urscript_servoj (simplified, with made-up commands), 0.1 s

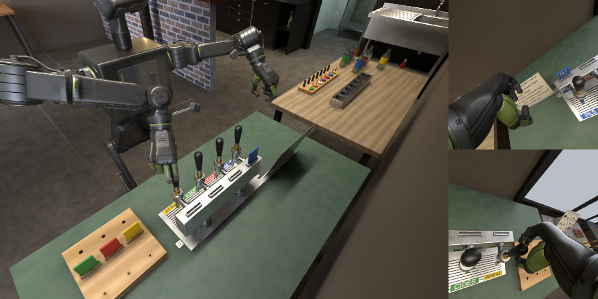R joints 125 29 -119 111 -100 83 -67, 491 -149 1068, 0 0 -100, 82 -57 0, 30, tips 15 25 123, 24 70 125, 6 70 124, -9 40 61, -21 40 55. L joints 97 64 -72 112 75 -87 48, 486 287 1139, 0 -1 -100, -100 -3 0, 17, tips 17 -24 106, 17 -70 108, 6 -43 74, -10 -40 66, -21 -40 59. Torso joints 438. Base. Camera 903 -372 1590, -49 54 -69, 72 70 3
right: servoj([2.1793, 0.5117, -2.0834, 1.9378, -1.7518, 1.4461, -1.1762])
right: rq_move(176)
right: set_thumb([0.015, 0.025, 0.123])
right: set_index([0.024, 0.070, 0.125])
right: set_middle([0.006, 0.070, 0.124])
right: set_ring([-0.009, 0.040, 0.061])
right: set_little([-0.021, 0.040, 0.055])
left: servoj([1.7015, 1.1220, -1.2510, 1.9556, 1.3066, -1.5217, 0.8360])
left: rq_move(209)
left: set_thumb([0.017, -0.024, 0.106])
left: set_index([0.017, -0.070, 0.108])
left: set_middle([0.006, -0.043, 0.074])
left: set_ring([-0.010, -0.040, 0.066])
left: set_little([-0.021, -0.040, 0.059])
set_torso([0.438])
set_base([0.000, 0.000, 0.0000])

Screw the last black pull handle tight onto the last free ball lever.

right: servoj([2.1704, 0.6938, -2.0647, 2.0320, -1.8633, 1.1975, -1.6109])
right: rq_move(189)
right: set_thumb([0.015, 0.028, 0.125])
right: set_index([0.024, 0.067, 0.126])
right: set_middle([0.006, 0.067, 0.125])
right: set_ring([-0.010, 0.041, 0.066])
right: set_little([-0.021, 0.040, 0.060])
left: rq_move(208)
left: set_thumb([0.017, -0.023, 0.106])
left: set_index([0.017, -0.070, 0.107])
set_base([0.000, 0.000, 0.0002])
